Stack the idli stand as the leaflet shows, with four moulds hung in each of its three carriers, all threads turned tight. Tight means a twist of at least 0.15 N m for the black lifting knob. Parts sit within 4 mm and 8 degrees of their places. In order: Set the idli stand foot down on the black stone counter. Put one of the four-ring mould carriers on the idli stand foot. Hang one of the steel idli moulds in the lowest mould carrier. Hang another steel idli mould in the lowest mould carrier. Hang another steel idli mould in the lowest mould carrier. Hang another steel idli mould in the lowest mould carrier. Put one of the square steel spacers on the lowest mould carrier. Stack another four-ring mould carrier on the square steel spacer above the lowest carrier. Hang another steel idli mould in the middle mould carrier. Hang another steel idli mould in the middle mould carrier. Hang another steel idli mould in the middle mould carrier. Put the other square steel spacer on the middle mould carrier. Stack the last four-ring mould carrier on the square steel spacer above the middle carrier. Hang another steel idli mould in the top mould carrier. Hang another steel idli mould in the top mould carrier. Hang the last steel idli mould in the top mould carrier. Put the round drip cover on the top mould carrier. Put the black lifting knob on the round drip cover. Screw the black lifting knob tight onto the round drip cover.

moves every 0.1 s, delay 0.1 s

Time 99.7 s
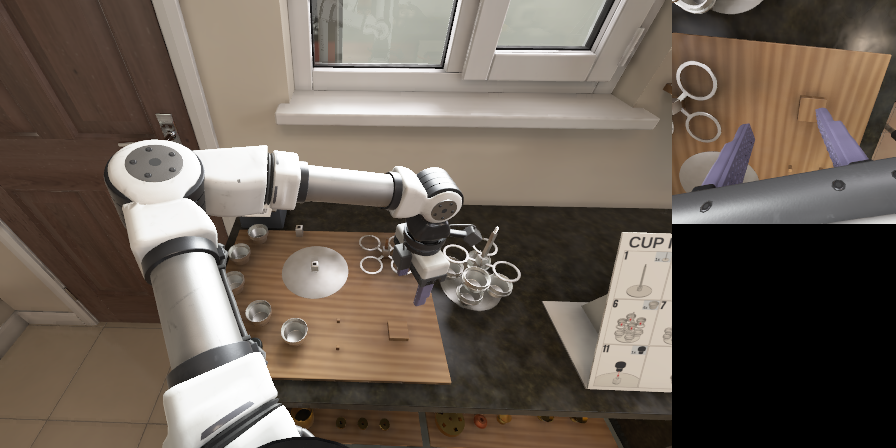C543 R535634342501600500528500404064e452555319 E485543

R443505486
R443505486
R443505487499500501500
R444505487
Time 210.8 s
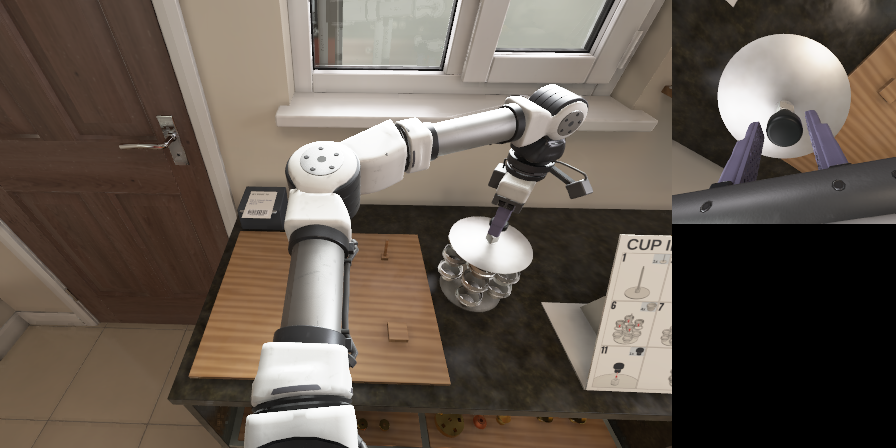C543 R581612363499600500446500416043e497563333 E485543

R500500500500442499500
R500500500500442500500
R500500500500442500500
R500499500500442500500
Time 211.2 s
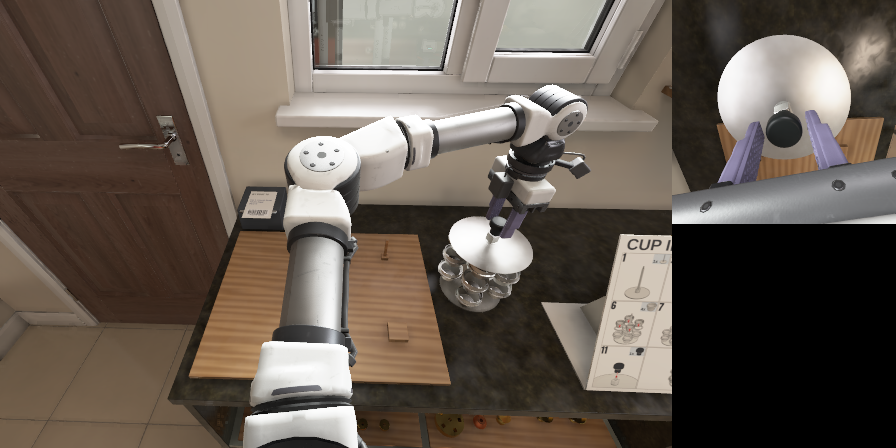C543 R581612363499600500525500403043e497561332 E485543

R500500500500442499500
R500500500500442499500
R500500500500442500500
R500500500500442500500
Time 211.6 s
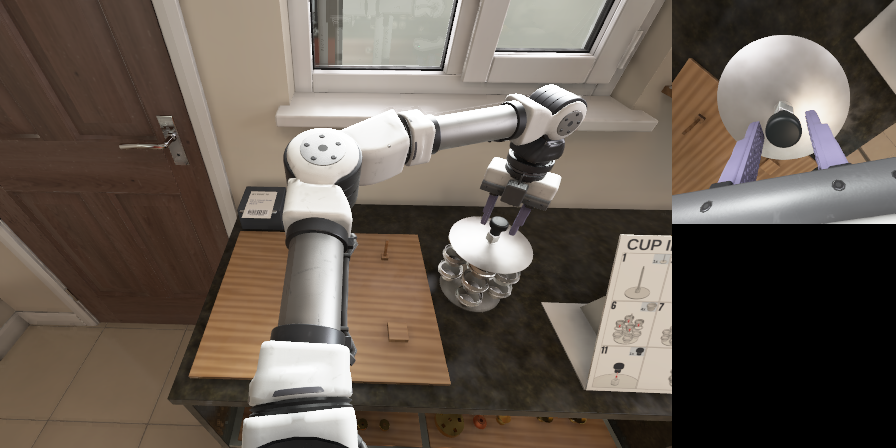C543 R581612363500600500588500452043e497558332 E485543

R500500500500442500500
R500499500500442499500
R500500500500442500500
R500500500500442500500
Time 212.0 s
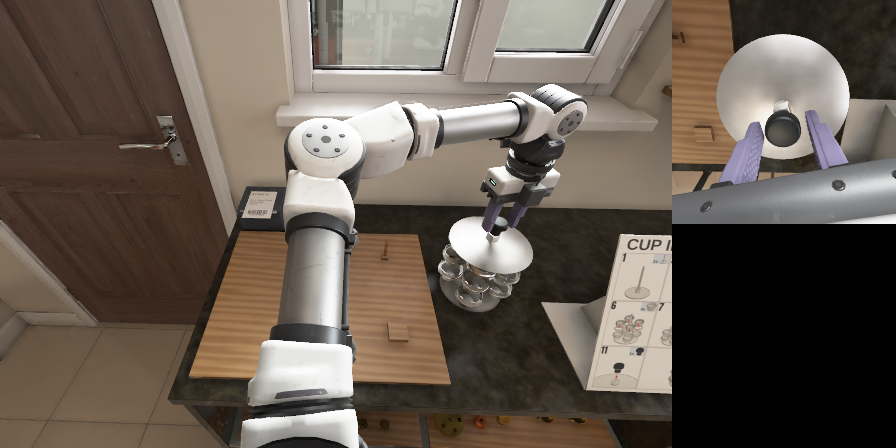C543 R581612363500600500595500531043e497554331 E485543

R500500500500442500500
R500500500500442499500
R500500500500445500460
R500500500500457500460
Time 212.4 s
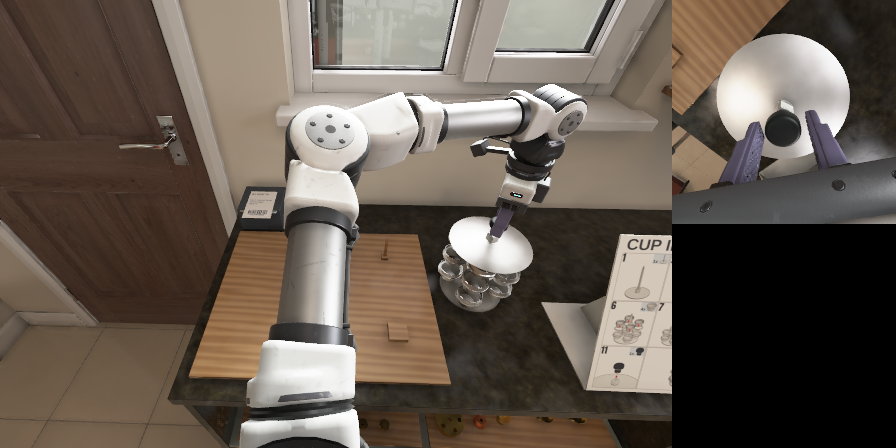C543 R581612363500600500542500591043e497550329 E485543

R500499500500471500460
R500500500500486500500
R500500500500495500467
hold
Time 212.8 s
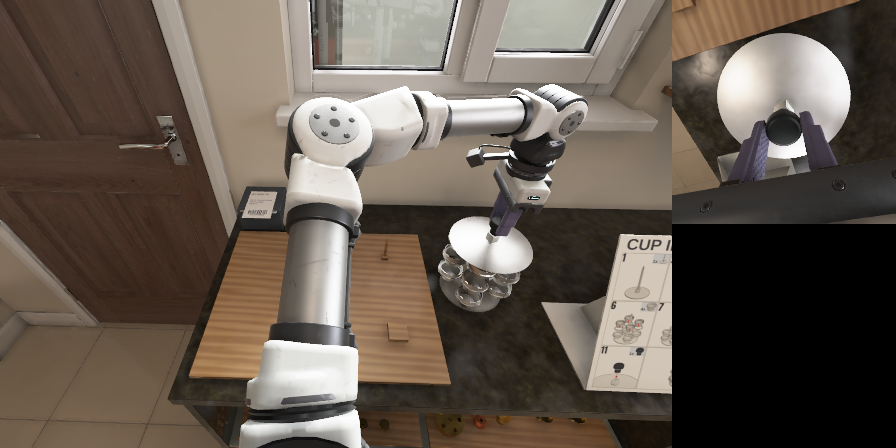C543 R581612363500600500508500600032e498548328 E485543

hold
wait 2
R500500501500508500500
R500500501501519500500
R500500500501535500500e497510504
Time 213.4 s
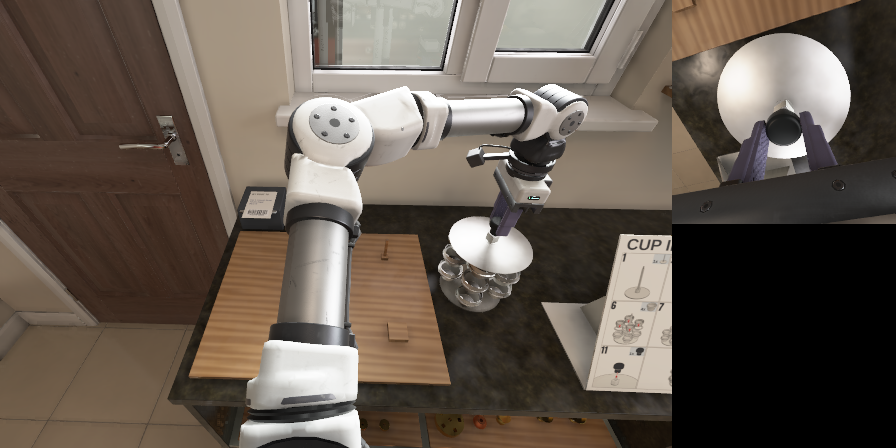C543 R581612363500600500511500599032e498548328 E485543

R500500501500548500500
R500500501500556500500
R500500501500558500500
R500500501501558500500
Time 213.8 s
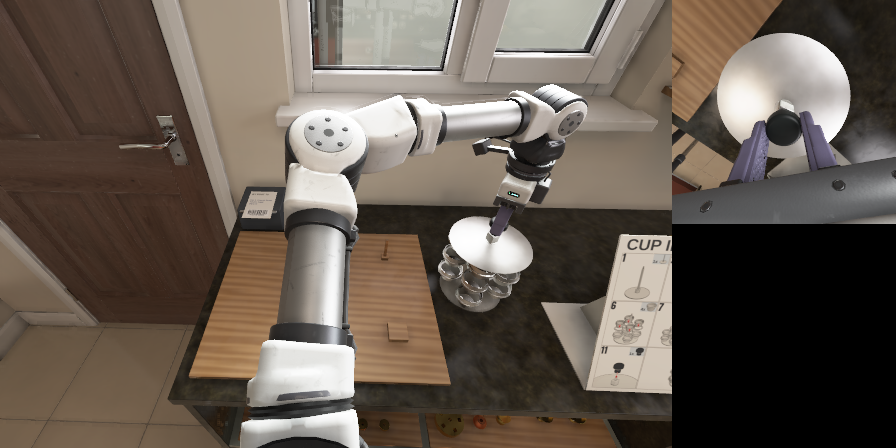C543 R581612363500600500566500575032e497552330 E485543

R500500501501558500500
R500500501500558501500
R500500501500558501500
R500500501501558501500
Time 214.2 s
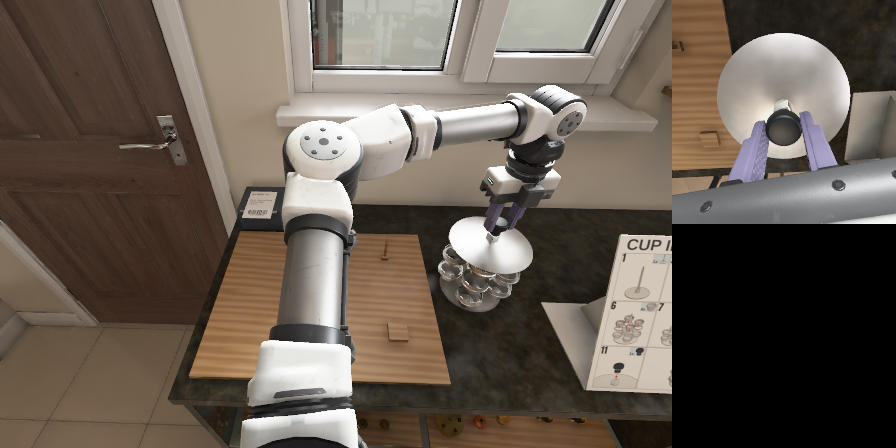C543 R581612363500600500600500503032e497556331 E485543

R501500501501558501500
R501500501501557501500
R501500501501557501500
R501500501501558501500
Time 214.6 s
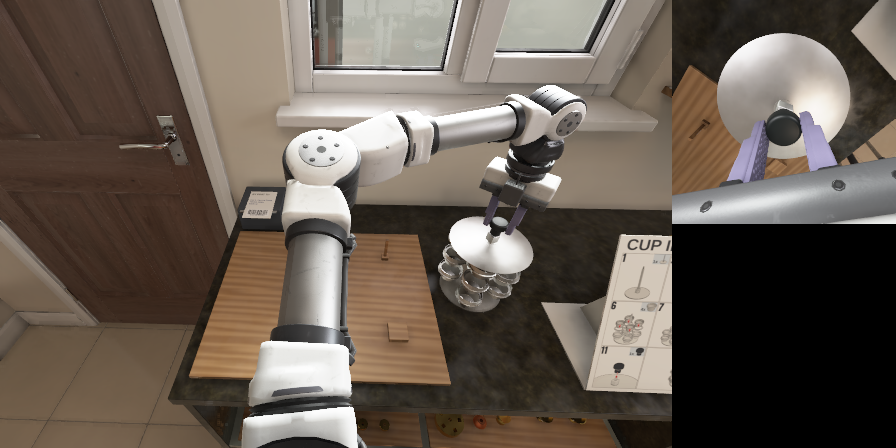C543 R581612363500600500571500429032e496559332 E485543

R501500501501558501500
R501500501501558500500
R501500501501558500500
R501500500501558500500
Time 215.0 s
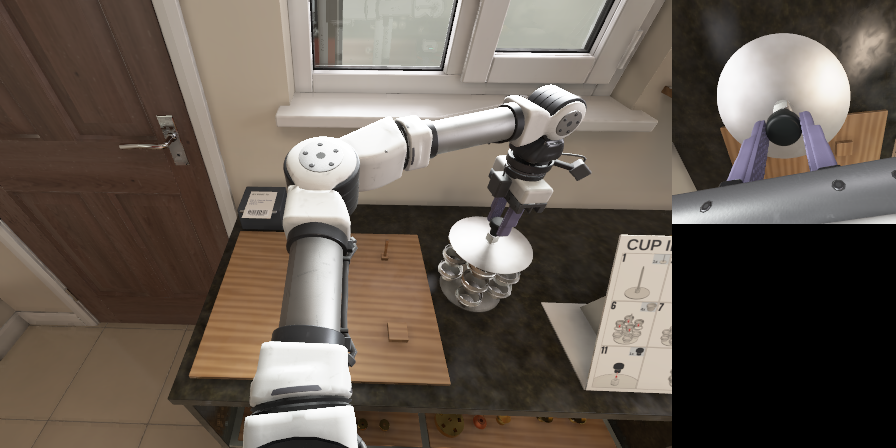C543 R581612363500600499497499400032e496561332 E485543

R502500500501558500500
R502500500501558500500
R501500500501558500500
R501500500500558500500
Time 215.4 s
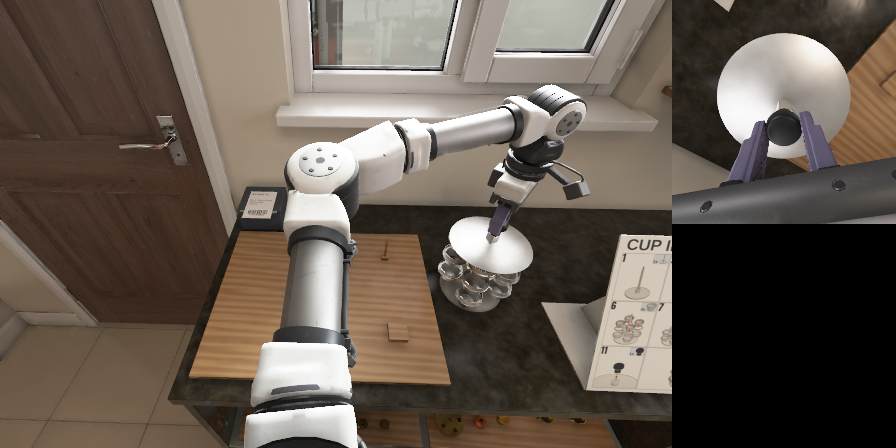C543 R581612363500600500425500434032e497563333 E485543

R501500500500558500500
R501500500500558500500
R501500499500558501500
R501500499500558501500
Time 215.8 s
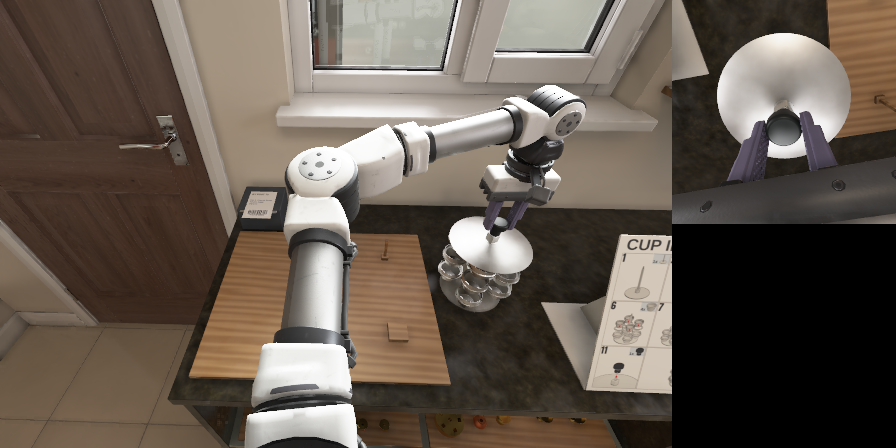C543 R581612363500600500400500509032e497565333 E485543

R500500500501556501511
R500500500501544501500
R500500500500528501500
R500500500500514501500
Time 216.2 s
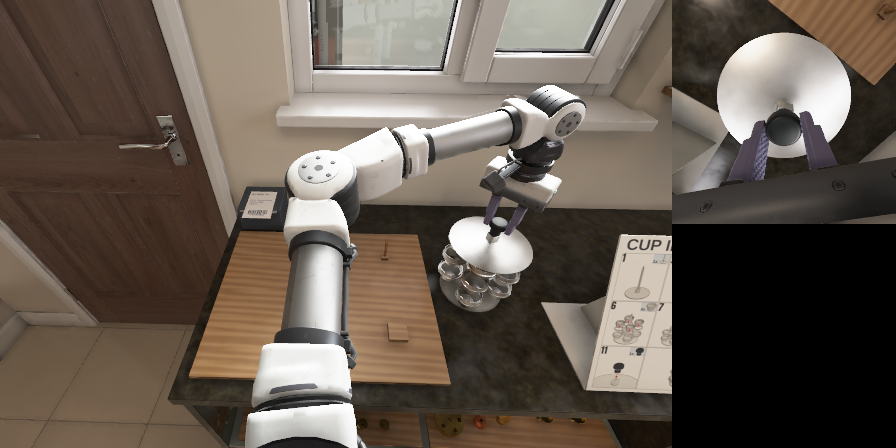C543 R581612363501600500433500574032e497567333 E485543

hold
hold
hold
hold
hold
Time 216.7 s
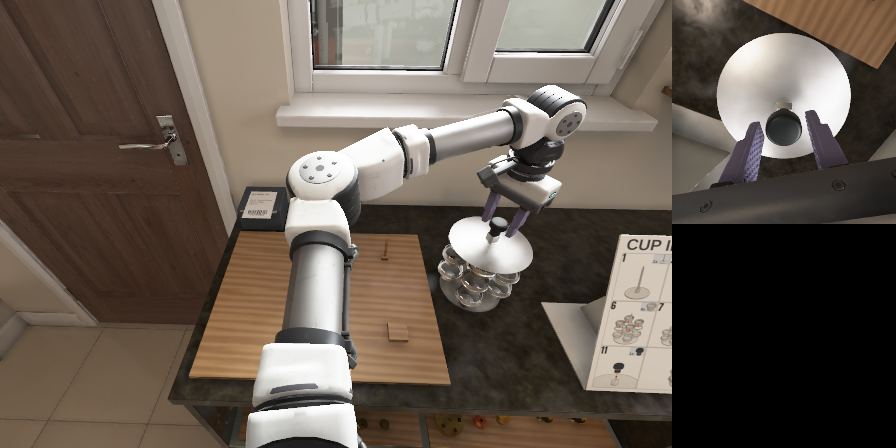C543 R581612363500600500443500582043e497567333 E485543

R500500500500492500500
R500500500500481500500
R500500500500465499500e499500500
R500500500500452499500
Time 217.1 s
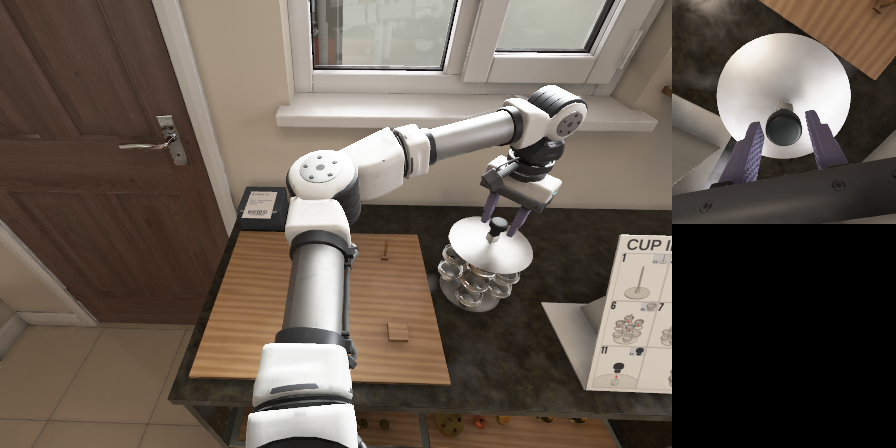C543 R581612363500600500429500571043e497566333 E485543

R500500500500444499500
R500500500500442500500
R500501500500442500500
R500500500500442499500
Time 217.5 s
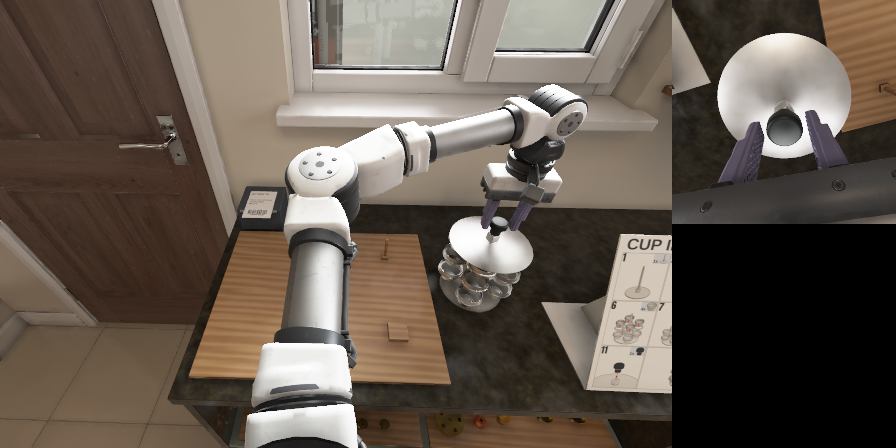C543 R581612363500600500400500501043e497565333 E485543

R500500500500442499500
R500500500500442499500e500499500
R500500500500442499500
R500500500499442499500
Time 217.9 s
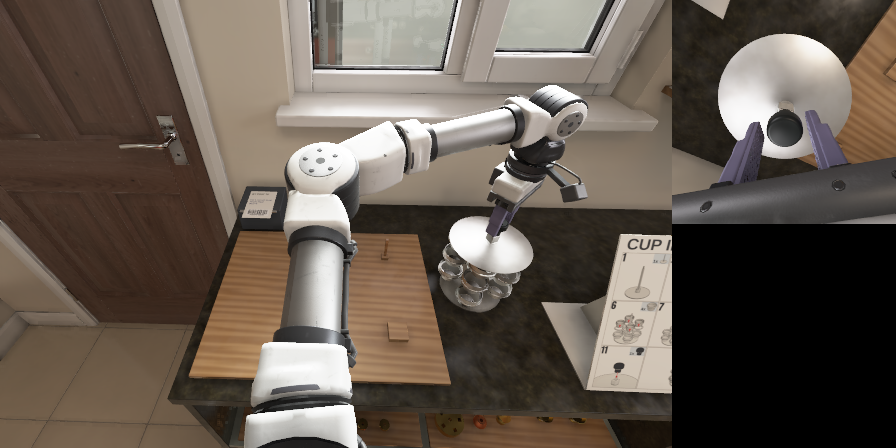C543 R581612363500600501431500427043e497563333 E485543

R500500500499442499500
R500500500500442500500
R500500500500442500500
R500500500500442499500
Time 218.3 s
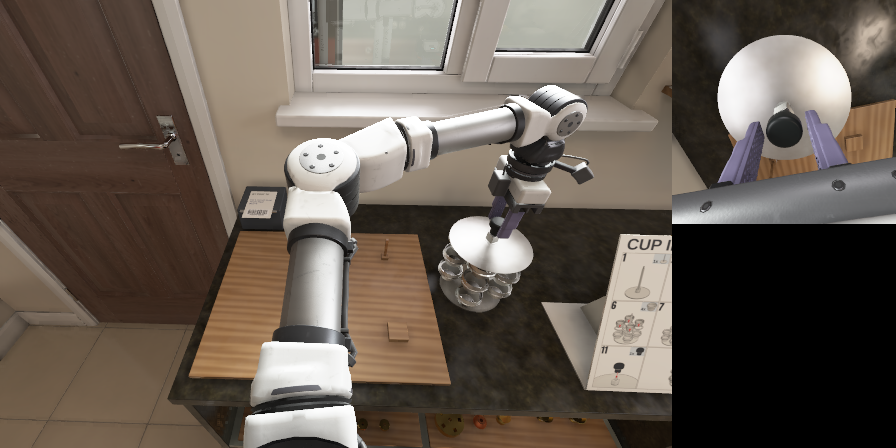C543 R581612363500600500506500400043e497562332 E485543

R500500500500442499500
R500500500500443499500
R500500500500443500500
R500499500500442500500
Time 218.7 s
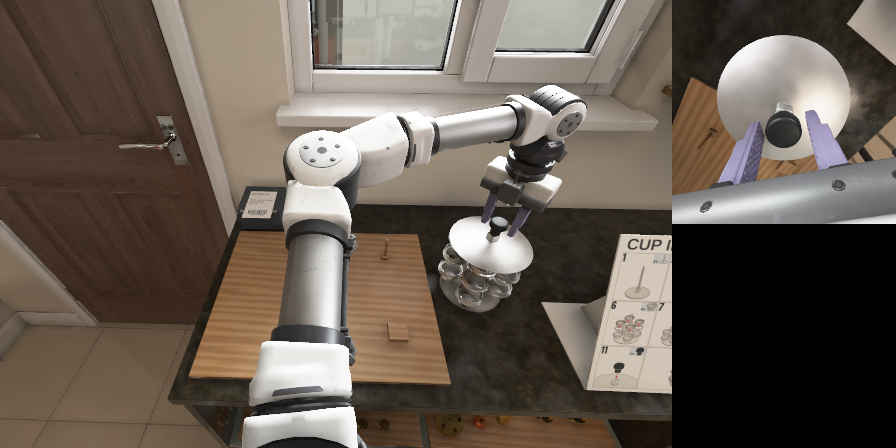C543 R581612363500600500577500436043e496559332 E485543

R500499500500442499500
R500500500500442499500
R500500500500442499500
R500500500500442500500
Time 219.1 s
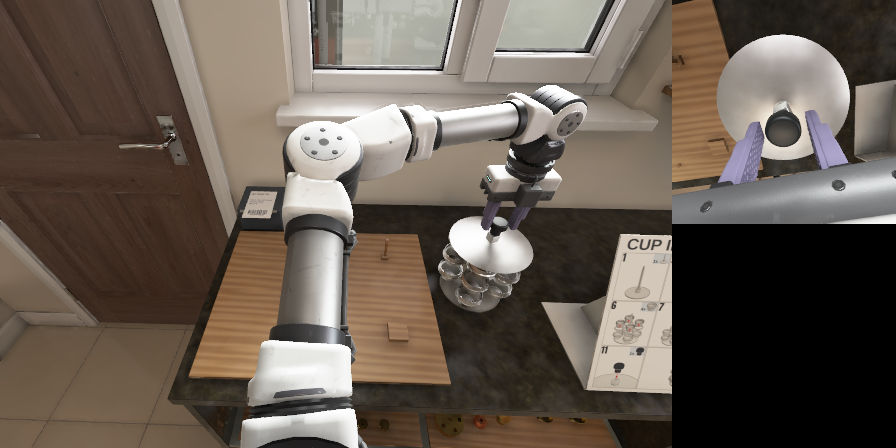C543 R581612363500600500599500512043e497555331 E485543

R500500500500442500500
R500500500500442499500
R500500500500442499500
R500500500500445499460e501494498
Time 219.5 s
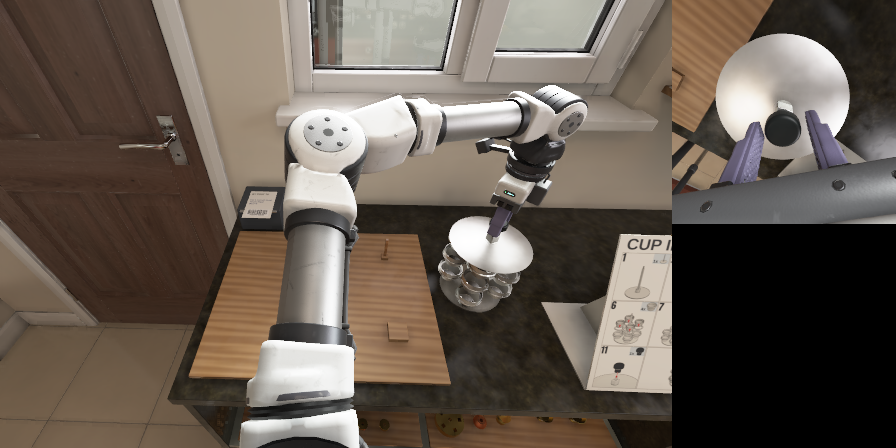C543 R581612363500600500559500581043e497551330 E485543

R500500500500457500460
R500500500499472500460
R500499500499486500500
R500500500500495500500
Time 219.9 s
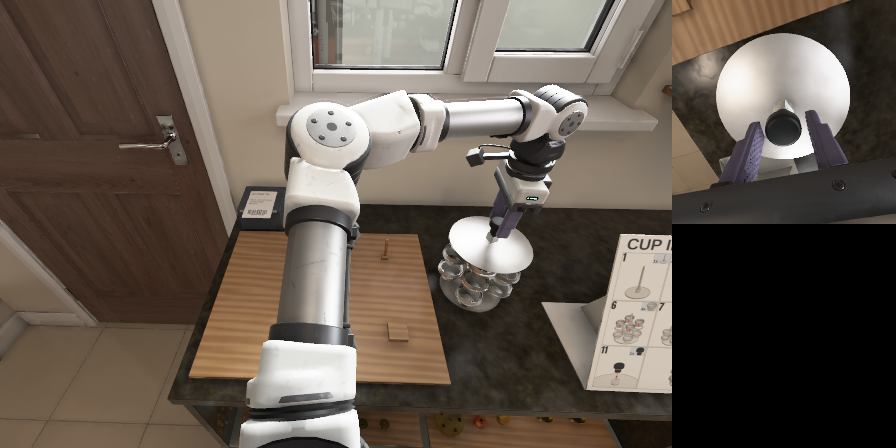C543 R581612363500600500509500600037e498549329 E485543

R500500500501499500467
hold
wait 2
R500500501501508500500
R500500501501519500500
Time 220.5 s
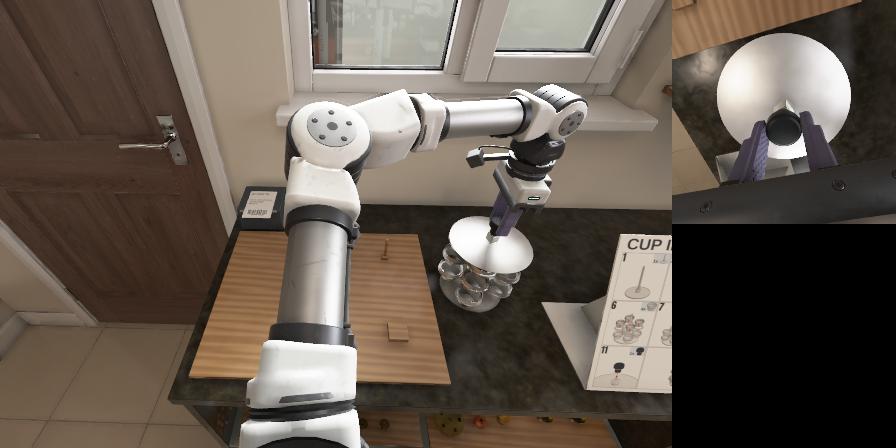C543 R581612363500600500507500600032e498549329 E485543

R500500501501535500500
R500500501501549500500
R500500501501556500500
R500500501501558500500
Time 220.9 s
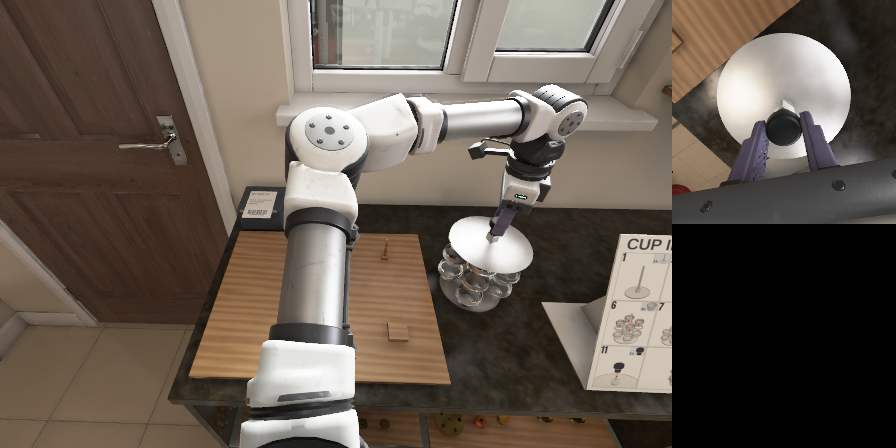C543 R581612363500600500549500587032e497551330 E485543

R500500501501558500500
R500500501501558500500
R500500501500558500500
R500500501500558501500
